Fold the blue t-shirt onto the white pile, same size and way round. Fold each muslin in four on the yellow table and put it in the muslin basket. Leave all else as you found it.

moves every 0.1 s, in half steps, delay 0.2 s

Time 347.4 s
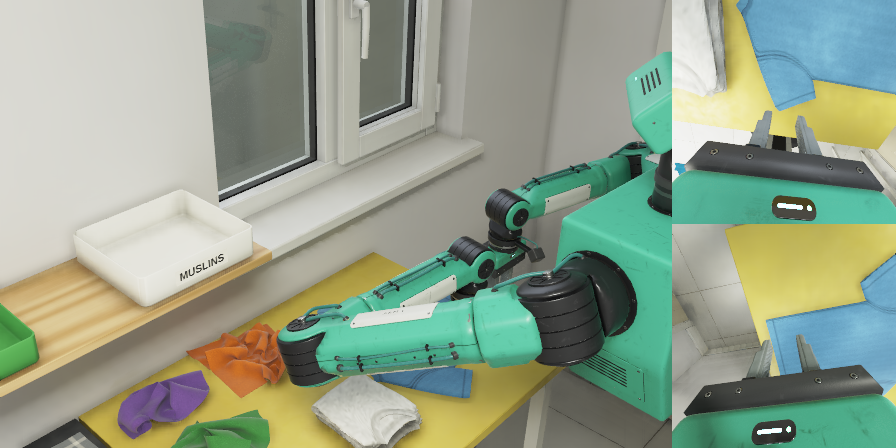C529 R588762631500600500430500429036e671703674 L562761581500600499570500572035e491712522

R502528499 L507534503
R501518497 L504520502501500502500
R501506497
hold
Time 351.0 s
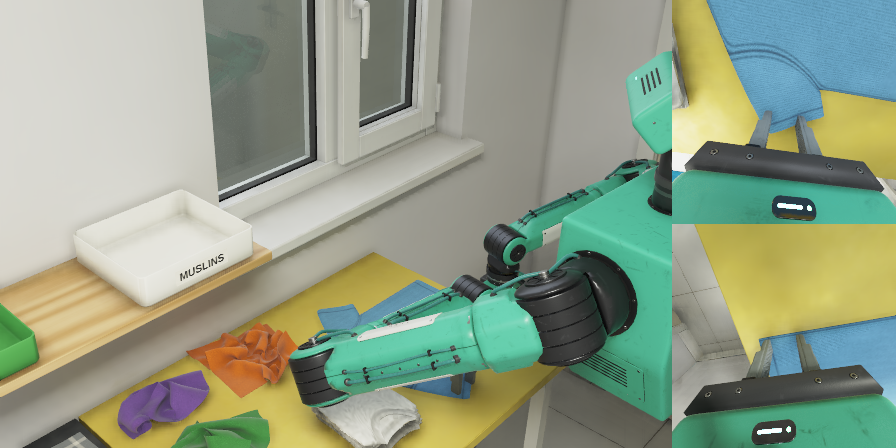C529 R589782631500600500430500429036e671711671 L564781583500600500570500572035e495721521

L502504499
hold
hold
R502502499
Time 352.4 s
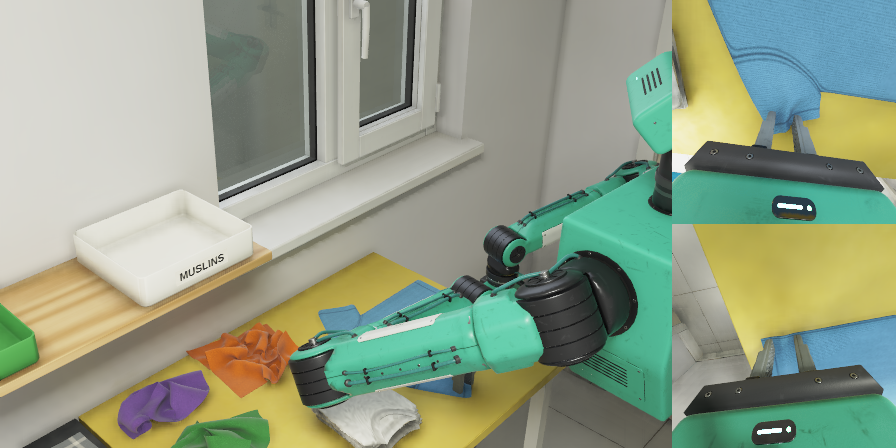C529 R589782631500600500430500428022e671711671 L564781583500600501570500572021e495722520

L499504498500500500493
R502502499500500500494 L501504497500500500494
L501504497500500500496
R502502499500500500497 L501504497500500500497
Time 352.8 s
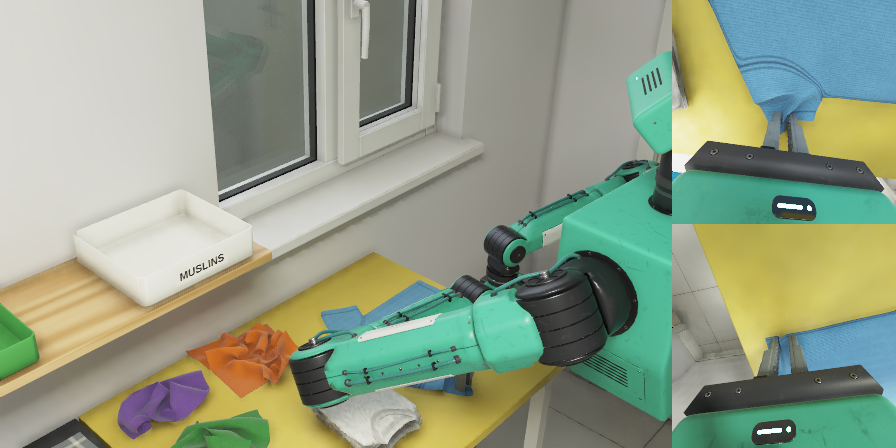C529 R589782631500600500430500428009e671711671 L564781583500600501570500572008e495722520

hold
R502502499500500500497 L501504497498500501497
hold
hold
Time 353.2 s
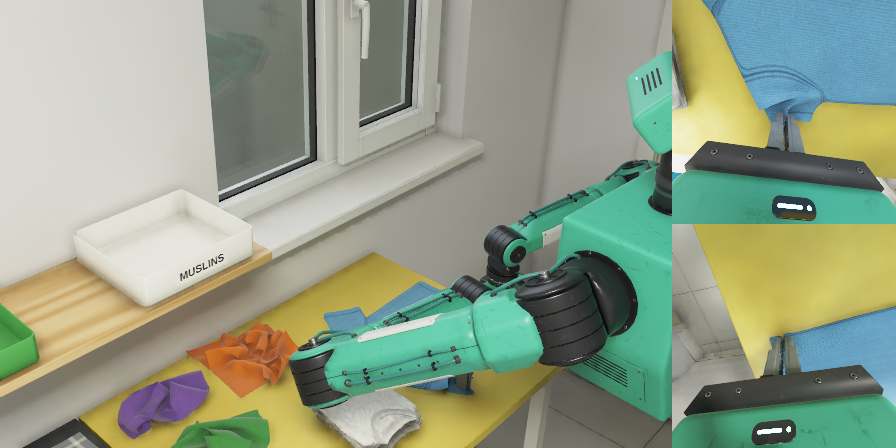C529 R589782631500600500430500428003e671711671 L564781583500600501570500572003e495722520

L501504497500500500504
hold
R500502500500500500504
hold
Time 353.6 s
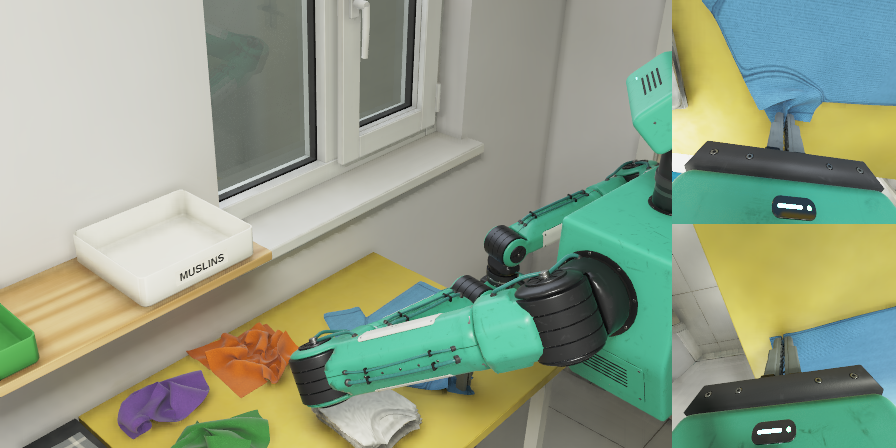C529 R589782631500600500430500428003e671711671 L564781583500600500570500572003e495722521

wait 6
R502498499499500498500 L499498498499500498500
R500496500498500497500 L497492499498500497500
R500494500498500497500 L497486502495500496500
R500490500498500497500 L497480502495500496500
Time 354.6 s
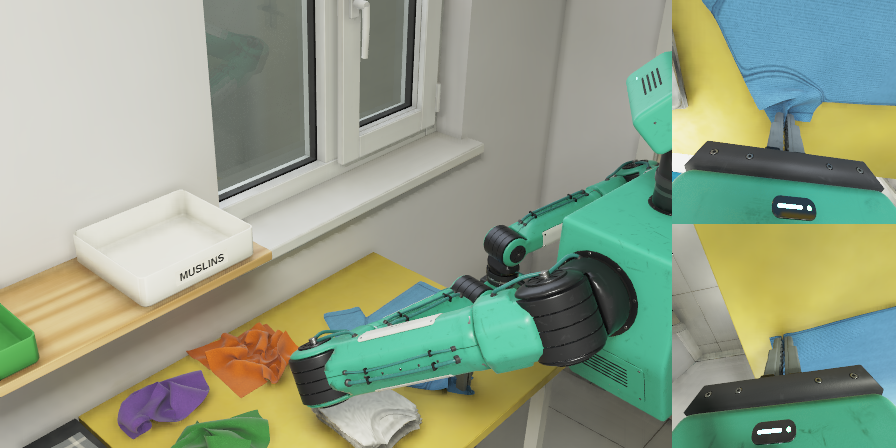C529 R589782631500600500430500428003e671711671 L564781583500600500570500571003e495721520

R498488501497500495500 L497476502498498497500
R498488501495500496500 L495476503497498495500
R497488502495500496500 L492476506494500495500
R497486502495500493500 L490474507495500496500
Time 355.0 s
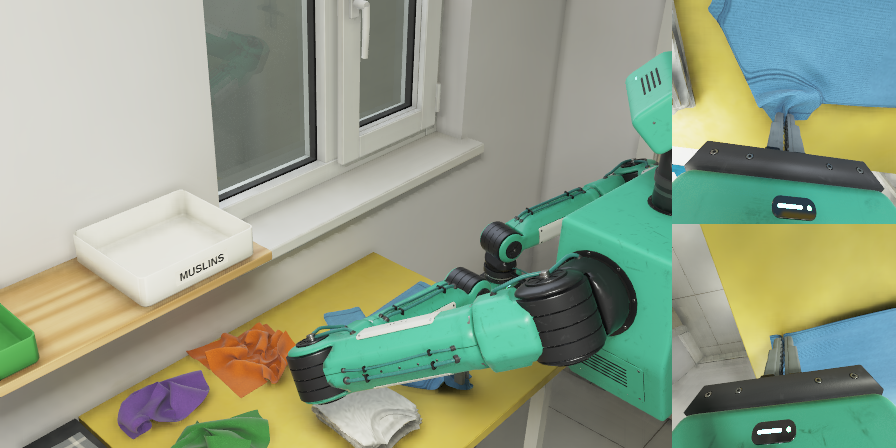C529 R589781631503600497431500428003e670711671 L563777583503600497570500572003e494720521

R497486502495500493500 L490474510495500496500
R495486503495500493500 L486472512494498495500
R493486505494500495500 L485472513494498495500
R493484505494498495500 L483472514495500493500e493478507
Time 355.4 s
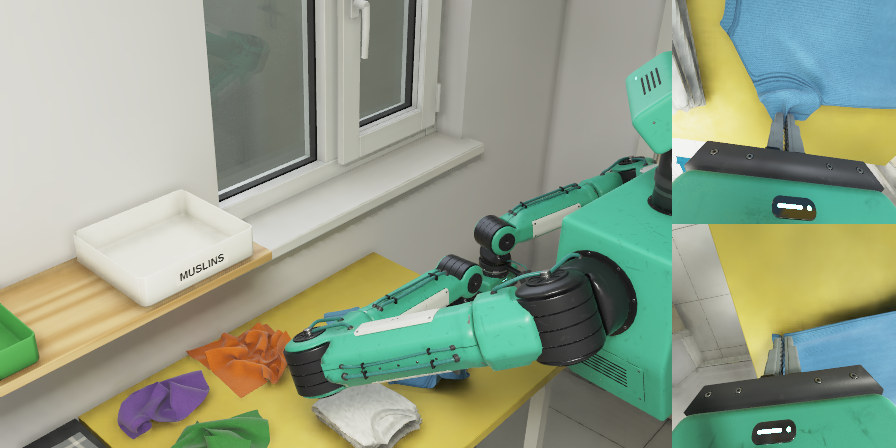C529 R588778632507599493431500428003e668709671 L561772585507600493570500572003e493717522

R495486506495498493500 L481474518495500493500
R493486507495500493500 L479476519493500493500
R491488508493500493500 L478476520493498493500
R491488508493500493500 L476478521494498495500
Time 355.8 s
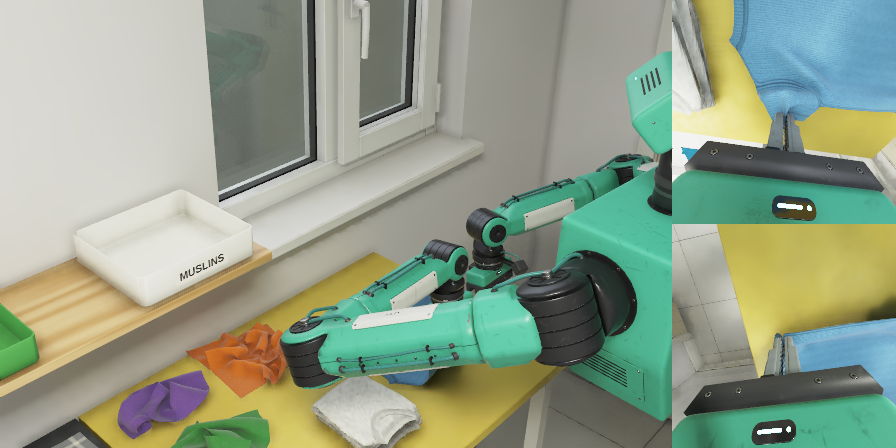C529 R586775633512599489431500427003e666708672 L557766589512599489569500572003e492713523

R490488510494500492500 L474482523494500495500
R491490511494500492500 L474484525493500493500
R491492511493498493500 L474486525493500493500
R490492510493498493500 L473490524494500495500
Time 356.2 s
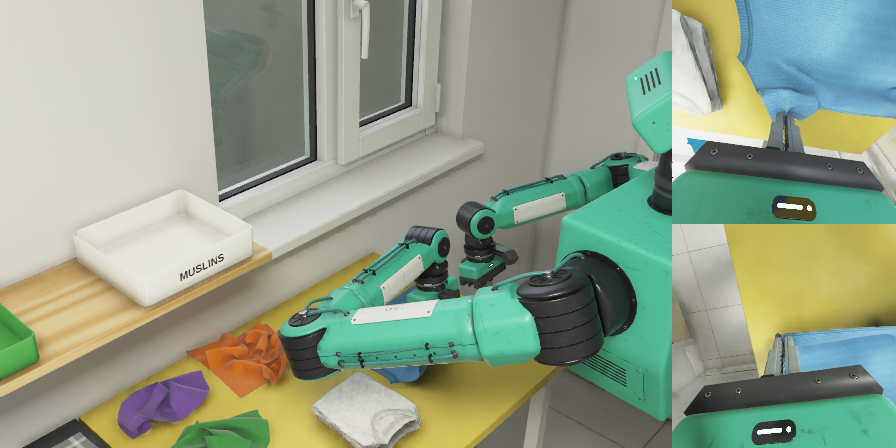C529 R584773636518597484431500427003e662707672 L551762594517597484569500573003e491710525

R490494510494500492500 L471494525495498493500
R490496510495500493500 L473498524494498492500
R495498506 L483498514
hold
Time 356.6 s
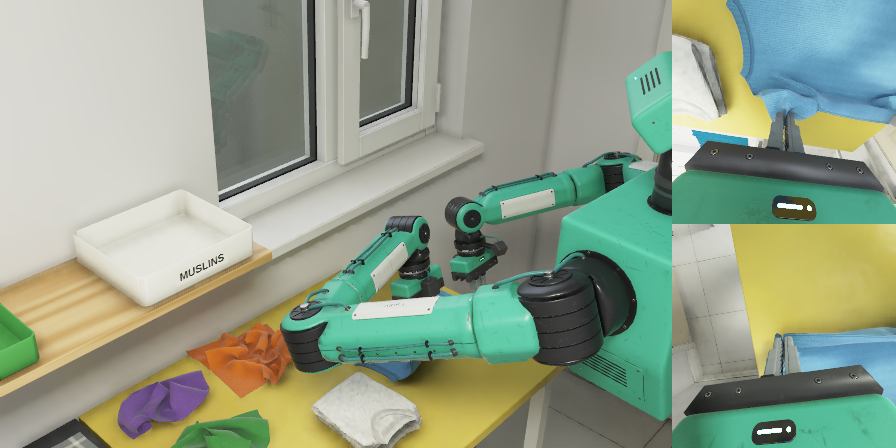C529 R581771638523595478432500427003e658707671 L545759600523595479568500573003e492709528

R502498499500500500500 L502498499
hold
hold
hold
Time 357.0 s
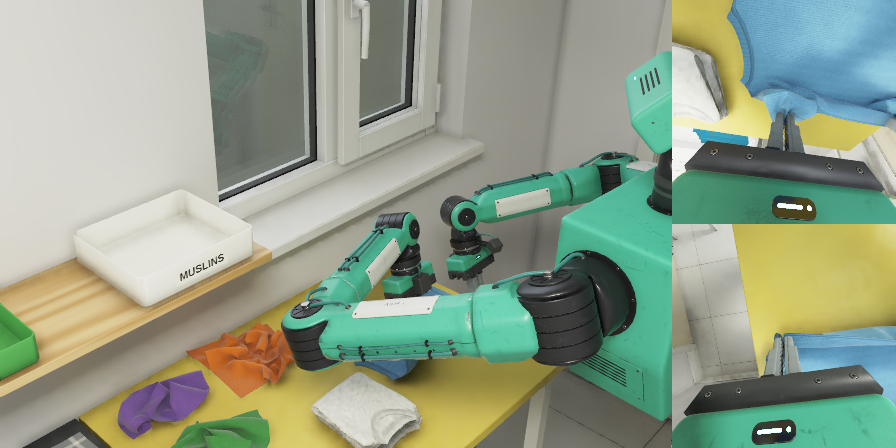C529 R580771639525594477432500427003e657707671 L543759602525594477568499573003e492709529

R498500504498500497500 L490502510496500498500
R493500507495500493500 L478504520494500495500
R490500510494500492500 L473508524493498493500
R490502510493500493500 L474512523493498493500
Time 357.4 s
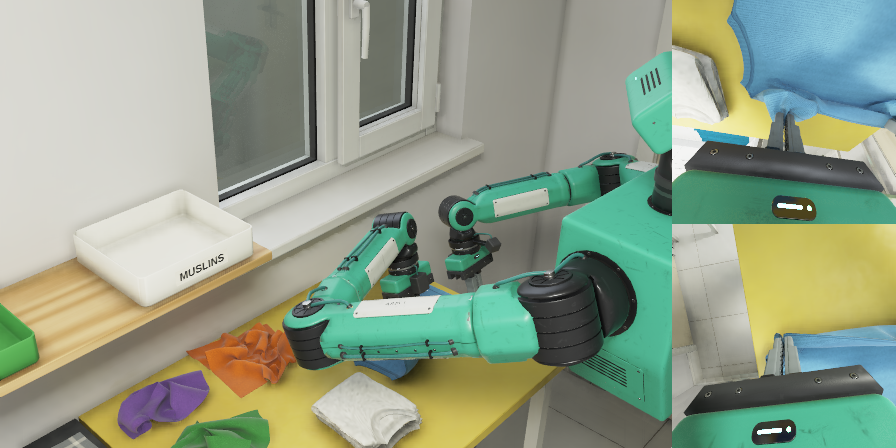C529 R580771640526593476432500427003e656707671 L541760604526593476568500573003e493709530

R491504508493498493500 L476514521494500495500
R494506509494498492500 L478514517494500495500
R495506506495500493500 L481518515495500493500
R495506506495500493500 L481520515495498493500
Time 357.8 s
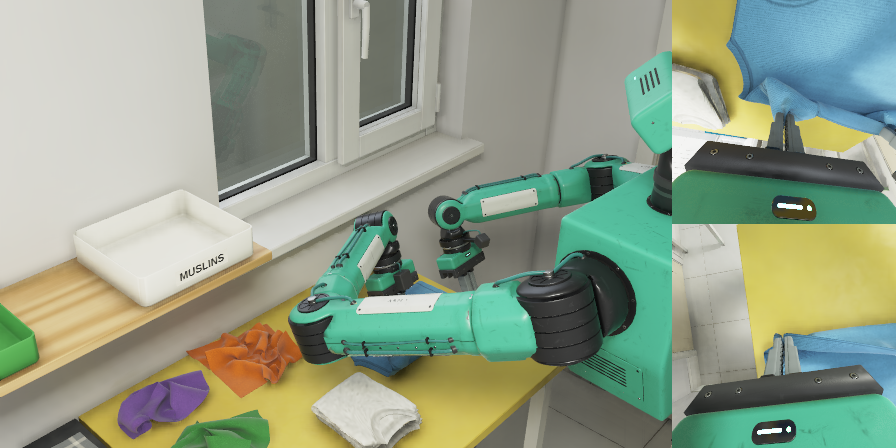C529 R577772642532590471432500426003e652708670 L536763609532590471568500574003e495710535

R495508506495500493500 L483520514495498496500
R495508503495500493500 L486522512495500496500
R498508504494498495500 L488522508495500496500
R499508503495498496500 L490520507495500496500
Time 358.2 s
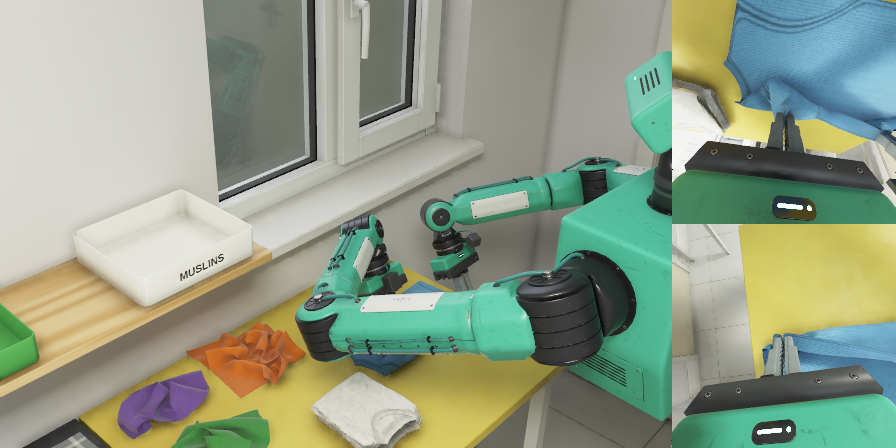C529 R576774644536587467432500426003e648709668 L532768613536587467567500574004e498711539

R498508501497500495500 L492520506495500496500
R498508501497500495500 L493520505495498496500
R499506503497500495500 L495518503498498497500e510502518
R500506500498498497500e485498496 L495516503498500497500
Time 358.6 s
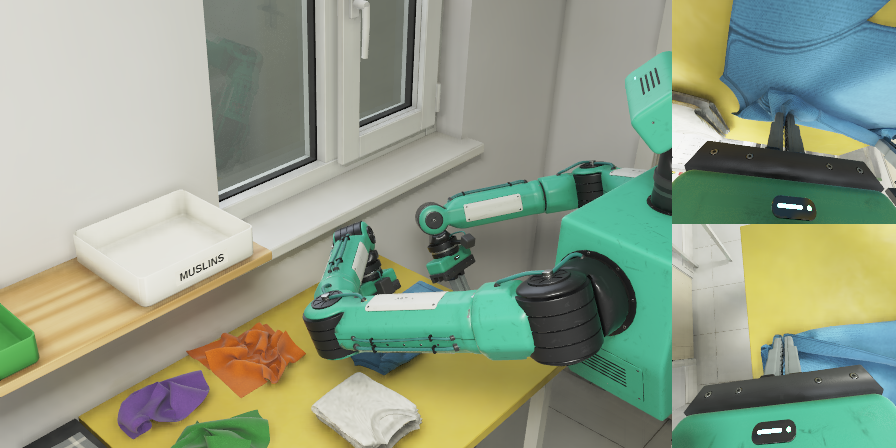C529 R575776645540584464433500426003e645710667 L530773615540584464567500574004e501713542

R502506499498498497500 L496512501496500498500
R502504499498500497500 L497510499
hold
L501500497500500500500
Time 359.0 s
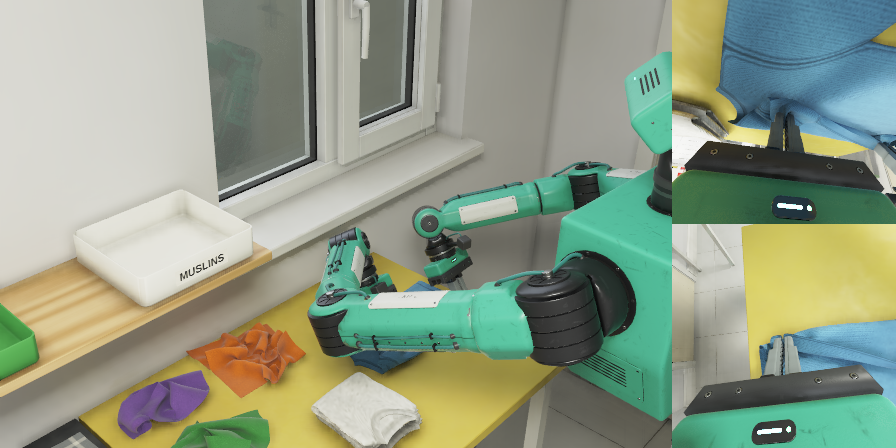C529 R575778645542582462433500426003e642710666 L529776616542582462567500574004e503714545

hold
hold
R503496498499500498500 L501494497
R503494498498500497500 L504490495499500498500
R505492497498500497500 L507486493
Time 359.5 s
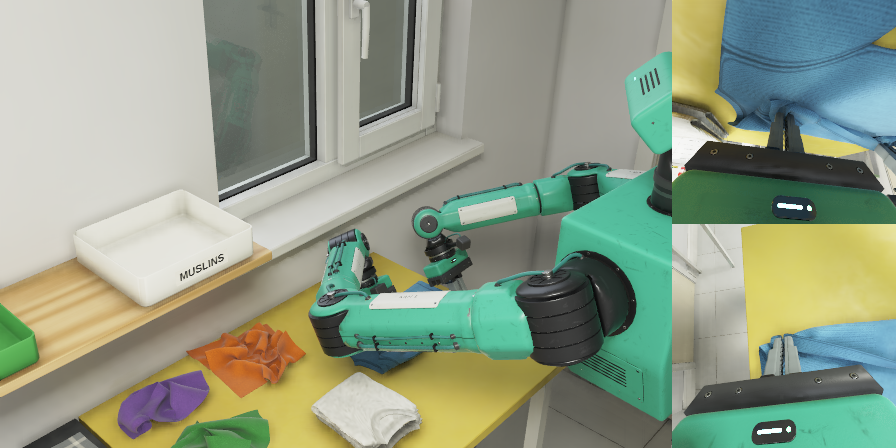C529 R575778645542582461433500426003e642711666 L529777616543582462567500574004e503714545

R507490495497498495500 L509486492497500499500
R508490494497498495500 L509482492496500498500
R509490492497500495500e491488501 L509480489498500497500
R509488492495500493500e489482502 L511480488498500497500
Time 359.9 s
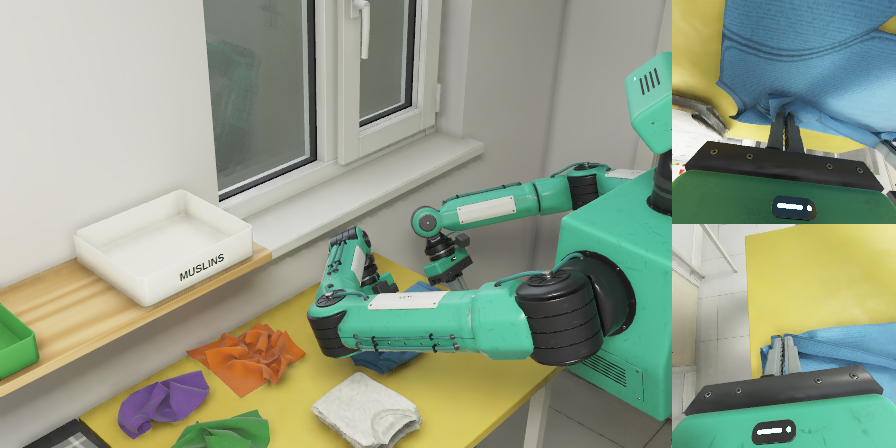C529 R576777644545580459433500426003e642711666 L530774615544581460567500574004e503714544

R509488492494500492500e486486500 L514480485495500496500
R509490492493500493500e486486500 L513480484495500496500
R510488493493500493500e488488501 L515480483497500495500e493488497
R509488492494500492500e489492498 L516482481497498495500e491484497
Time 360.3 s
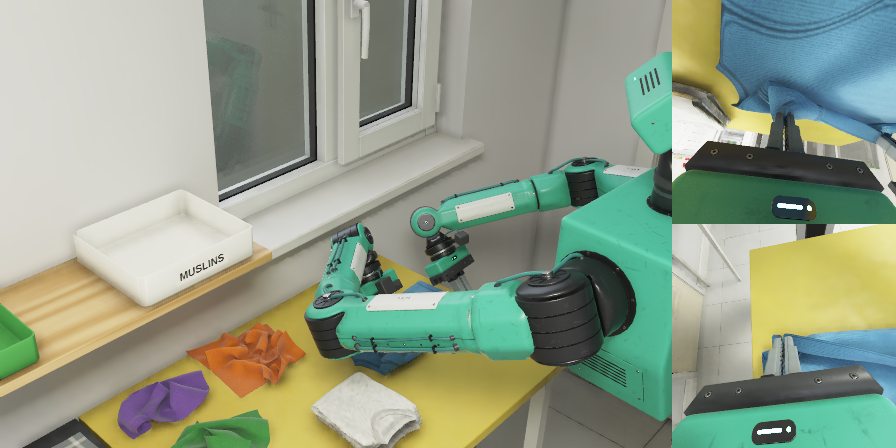C529 R577775643549576456433500426003e640708666 L533770612546578458567500574004e502714543

R510490490494500492500e486492497 L518484483495498496500e492488498
R510492490493500493500e487490499 L518488480495500496500e496496498
R510492490493500493500e486492497 L520490479495500493500e498502497
R512492489493500490500e488494496 L523490477494500492500
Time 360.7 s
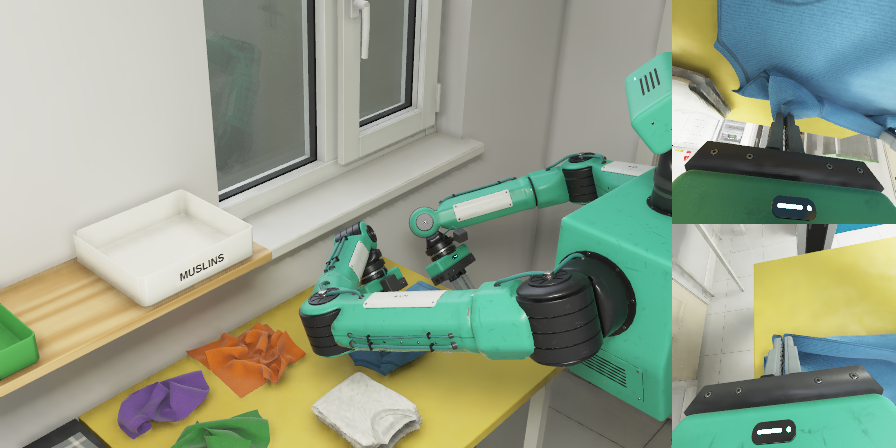C529 R579773641553570452433500426003e639705667 L536767609549576456567500574004e499711541

R513494491493500490500e488494496 L525492473493500493500e498500497
R512494492493500493500e488494496 L523492474492500491500e497494499
R510494490493500493500e488494496 L518494480492500491500e498494501
R509496492494500492500e485496496 L511498488e501498504
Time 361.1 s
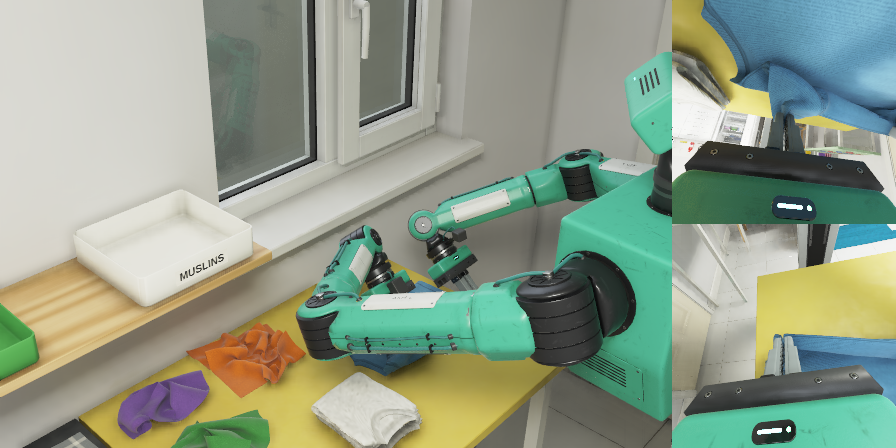C529 R581771640557564448433500426003e637703667 L541765604553571453567500574003e498711539

R507498495494500492500e484496494 L502502496
Re484498494 L498508501499500498500
R502500499498498497500e485496493 L495514503
R498504501e480492492 L492516506
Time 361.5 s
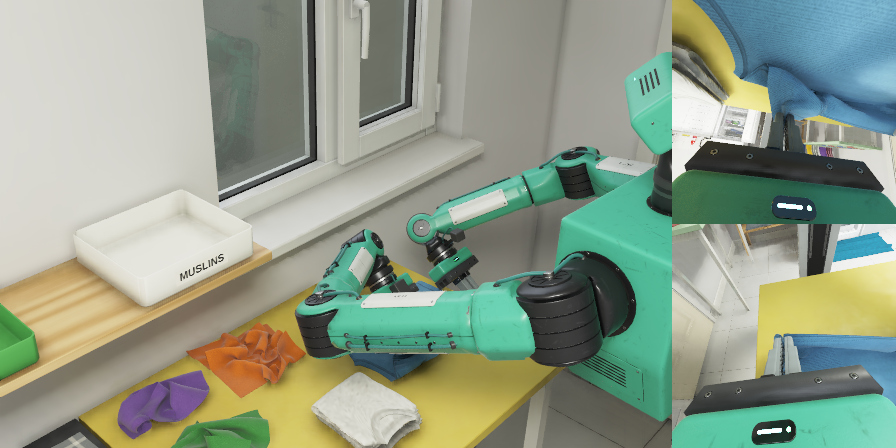C529 R582771638560558445433500426003e635702666 L543766602555567451567500574003e497711539

R495508503500500500500e478494493 L490518507
R493508507e480498492 L490518507
R495510506e483508490 L490516510
R493508505 L490514510
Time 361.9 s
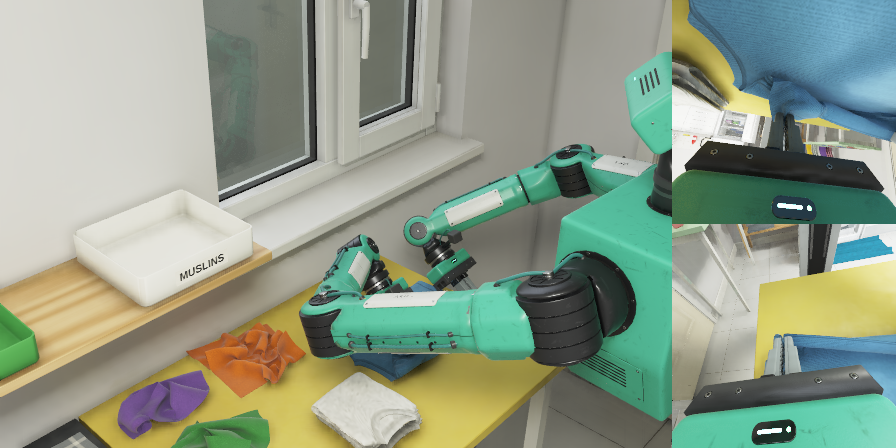C529 R581773639561557445433500426003e632700666 L541770604555567450567500574003e499712540

R497506502 L490512507
R498502501 L495506503
hold
hold
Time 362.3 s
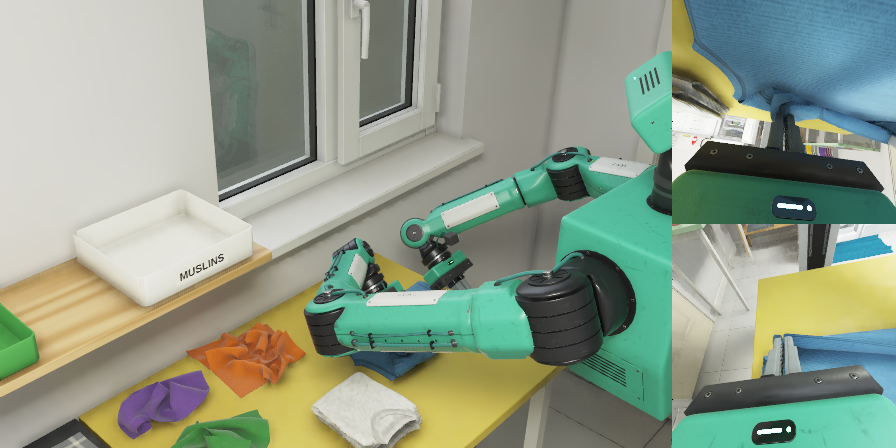C529 R580774640561557445433500426003e630701664 L538773606555567450567500574004e501713543

hold
R503498501500500500526 L501498497500500500526
hold
R502498499
hold
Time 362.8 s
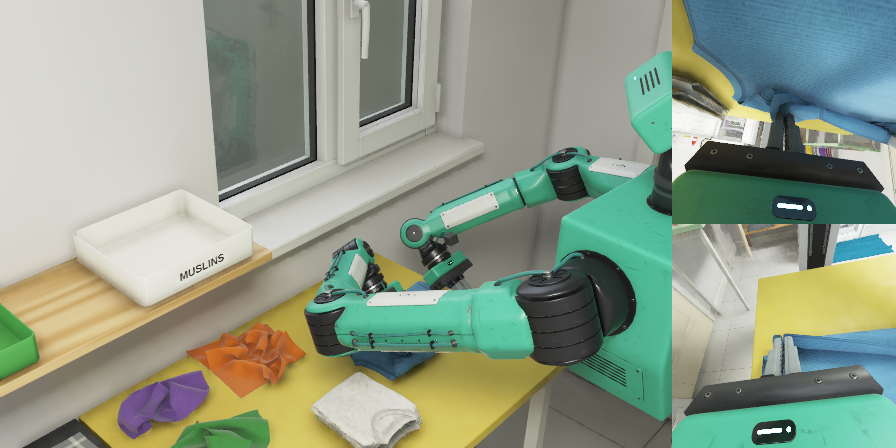C529 R580775641561557445433500426012e630701664 L538773606555567450567500574008e501713543

hold
hold
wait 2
R493492505 L495492503
R486486512 L488486511
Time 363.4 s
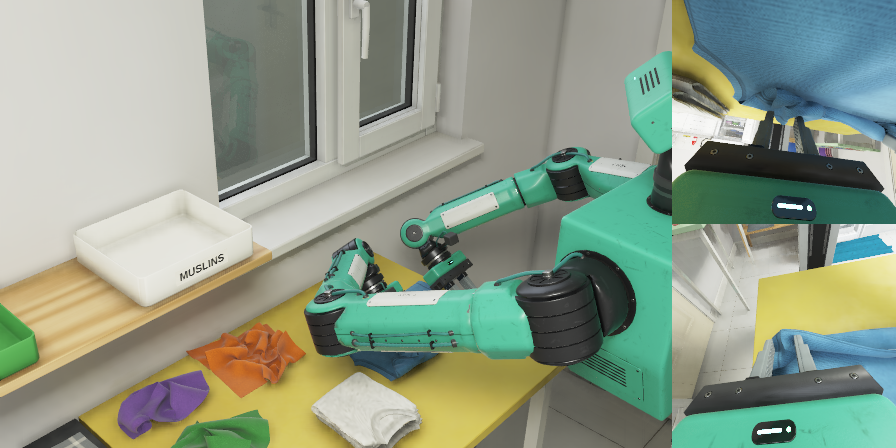C529 R580775641561557445433500426029e630701664 L538773606555567450567500574029e501713543

R480480516 L483482514
R476478521501500502500 L480478516501500502500
R473476524507500507500 L476476521503500505500
R469476526512500514500 L474476525507500510500
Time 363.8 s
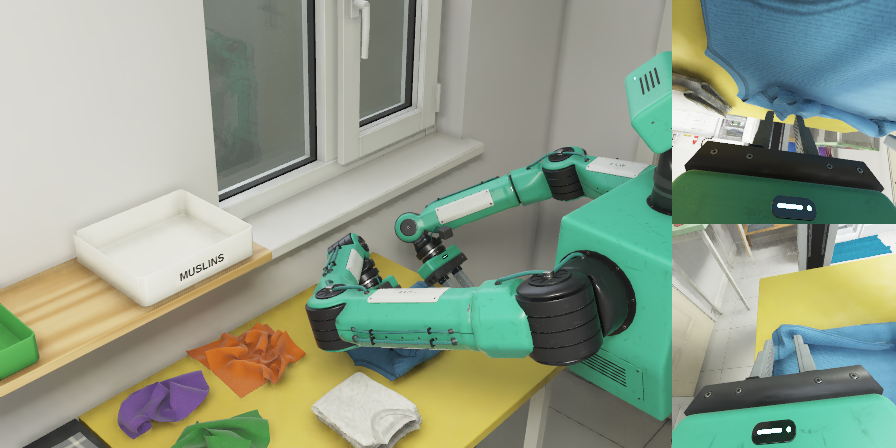C529 R576771644561557445433500426029e627700663 L535770609555567450567500574029e502712545

R469474529516500520500 L472476526513500515500
R467474530520500522500e498460508 L469474529518500519500
R467474530521500524500 L469476529519500521500
R464474529523500526500 L469478529519500521500e492466506
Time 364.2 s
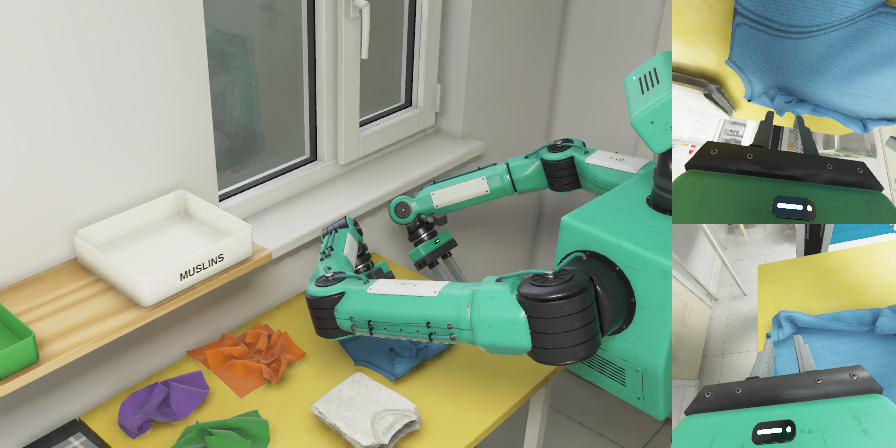C529 R569766650553569451433500426029e626695663 L529765615549575456567500574029e501707547

R467476530523500526500 L469480529519500521500
R470478528521500524500 L470480528519500521500
R473480524520500522500 L472482526518500519500
R473482521519500521500 L474484525517500518500
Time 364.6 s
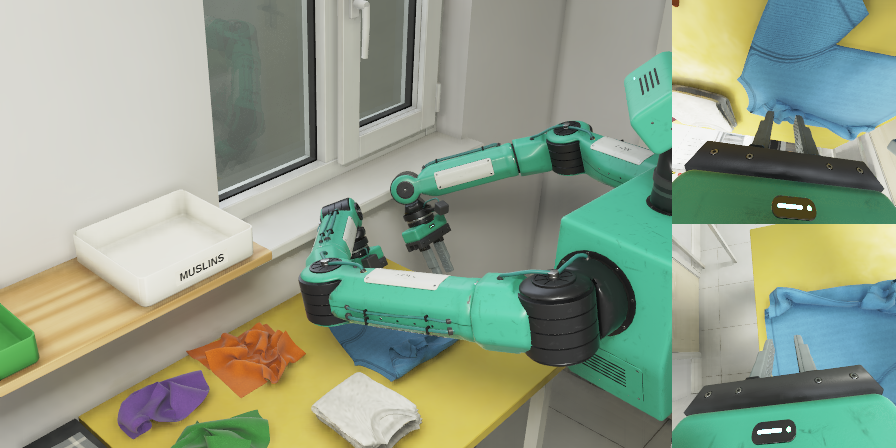C529 R561762657539585465433500426029e628686666 L522761621536587467567500574029e499700547

R478486520518500519500 L476488521514500517500
R482488517514500517500 L479490519513500515500
R486492512512500514500 L486492515511500512500
R491492508510500510500 L490494510508500509500
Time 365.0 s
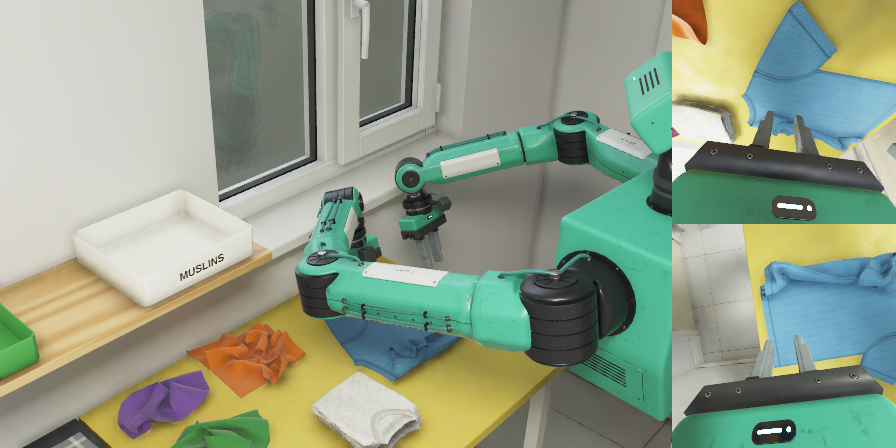C529 R556758662526594477433500426029e631681668 L516758627524594478567500574029e497695546

R495494503505500507500 L495496506
hold
hold
hold
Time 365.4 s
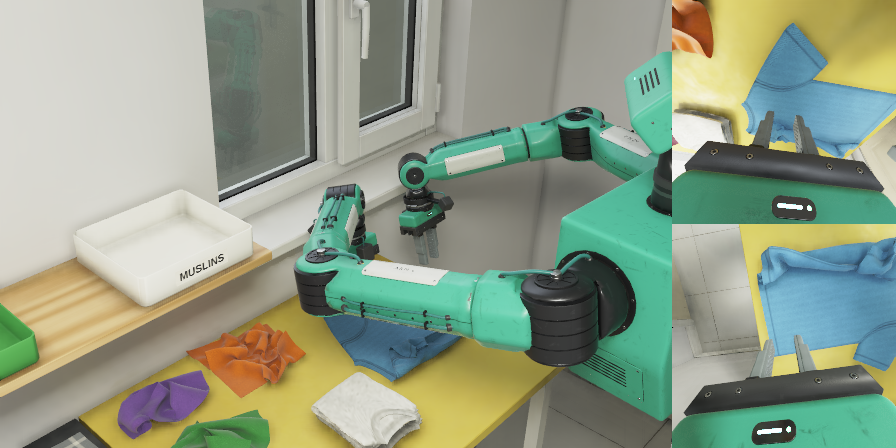C529 R554757664519597482433500426029e633680669 L514757629520597483567500575029e496694546

hold
hold
R503500498 L502498496
Re493498497
R503498498
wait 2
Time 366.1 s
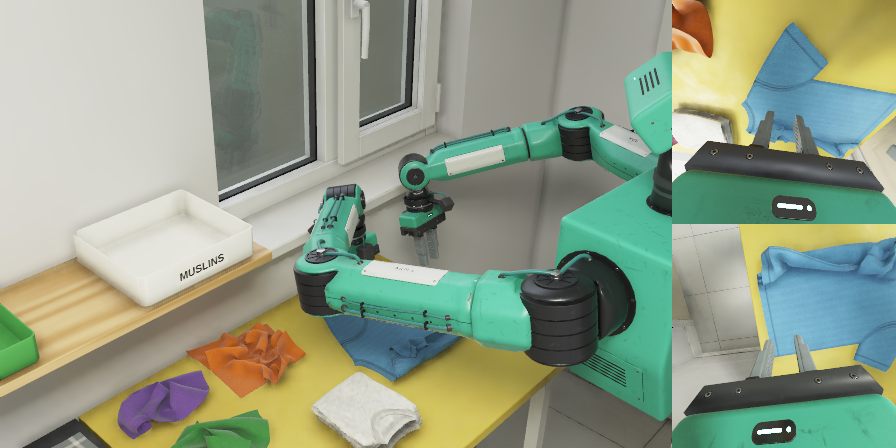C529 R554758664519597482433500425029e633679669 L514757629520597483567500575029e496694546

hold
R504498495501496502504 L505498494501506502510
R507498493502490503500 L509498492504512502500
R512498492503486505500 L512496489504514502500
R513498491502484506500 L513496487505516504500
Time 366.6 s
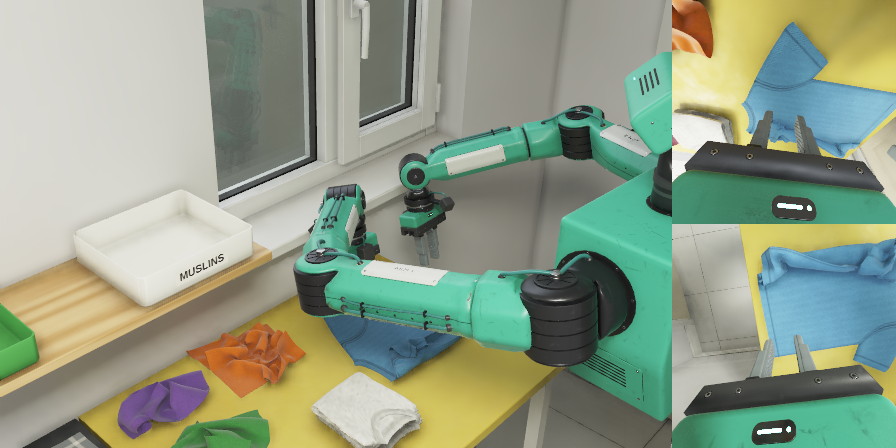C529 R554757664519597483434499425033e634679669 L514757629519597483568500573040e496694546

R514498488502480506500 L514496485507520503500e493494490
R515498487503478508500 L516494484507524503500e493492490
R517498486503474508500 L518494483507526503500e493494490
R520498486503472508500 L519496482508526504500
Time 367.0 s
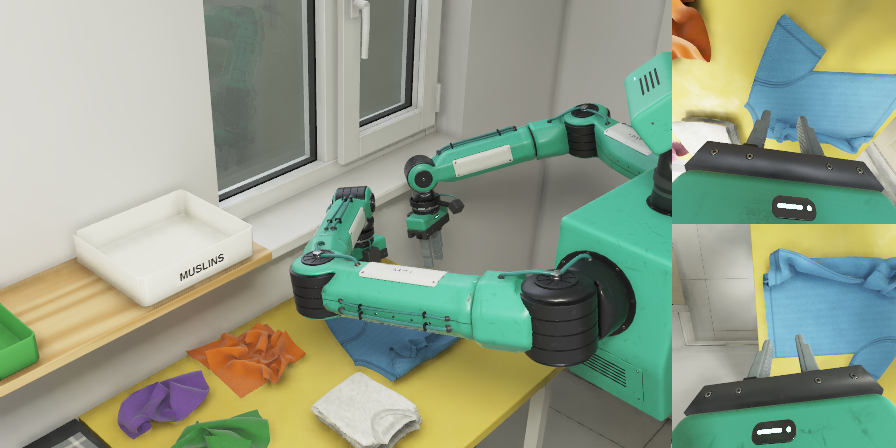C529 R556758662517598487444498417033e637678671 L517757626515598484577499564039e494693543

R520498484504472509500 L522498483509528503500
R522496483503470512500 L524496481509530503500
R522498480502468511500e525494507 L521498478511532505500
R524498481504468509500e525490507 L524498479511534505500
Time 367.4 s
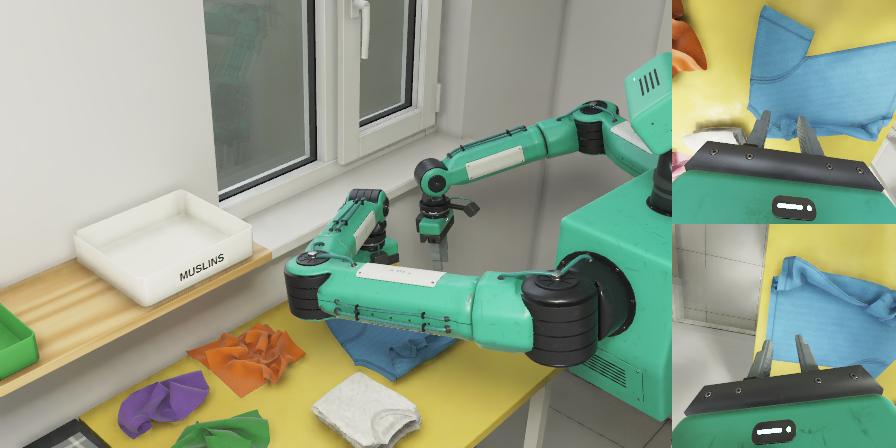C529 R560758659512599492463498407033e643677673 L521756623509599489588497547039e492692540

R525498480504466509500 L524498479509534503500
R525500480502464511500 L524498479509534503500
R525498480502464511500 L524498479508536504500
R527498479503466508500 L524498479508536504500
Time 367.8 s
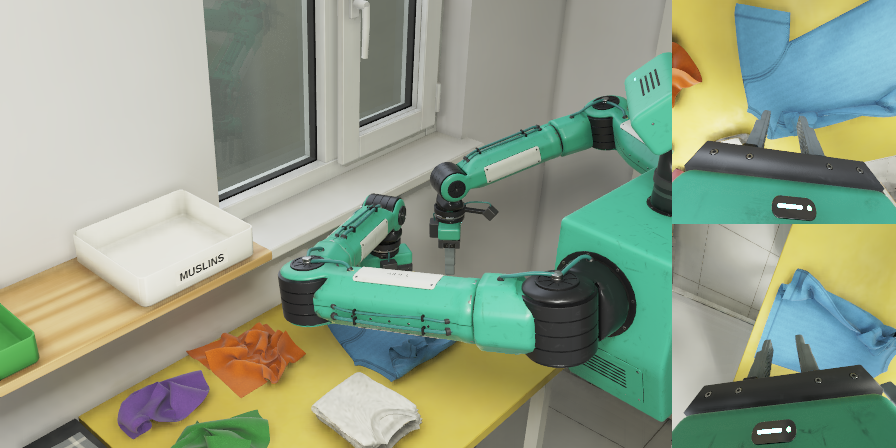C529 R565757655506600498488498401033e649675675 L526756619503600495597498523039e490692535

R525500480501464504500 L525500480504536502500
R525504480501464502500 L524504479500536500500e499496498
R525508480500464500500 L522506480499536498500
R527510479500464500500e508500502 L522506480500536500500
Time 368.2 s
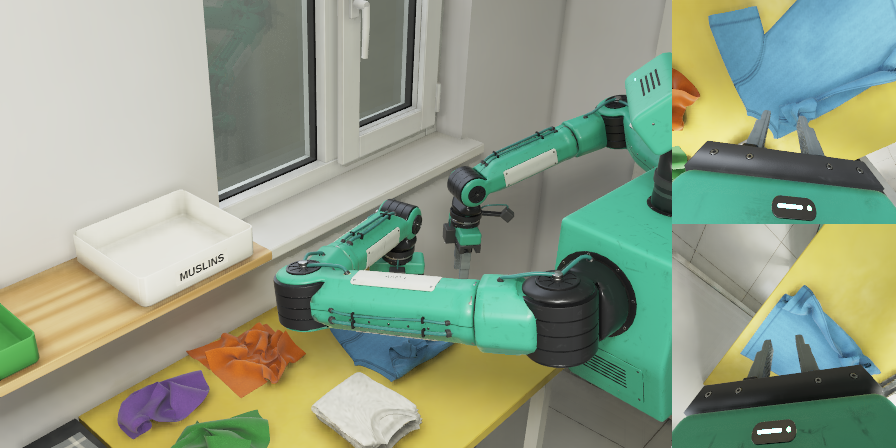C529 R571758651500600500516500401033e656675676 L531756614500600500600500495039e489692532

R525512480500466500500 L524510481500534500500
R525512480500468500500 L522510483500532500500
R524512481500468500500 L520510484500532500500
R523512484500470500500 L520510484500530500500
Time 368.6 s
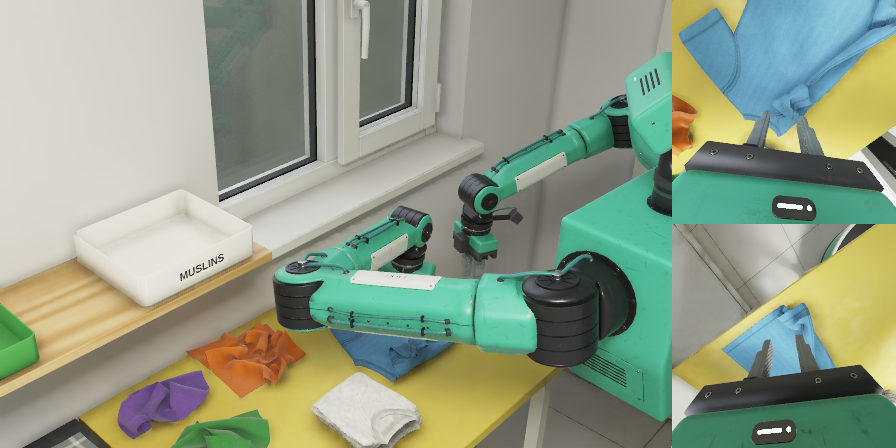C529 R576760647500600500541500409033e659675677 L536758610500600500595500468039e488691531

R522514483500474500500 L519512485499526498500
R520514484500476500500 L517512486499524498500
R517510486500478500500 L515508487500522500500
R515508490500480500500 L512506489500520500500
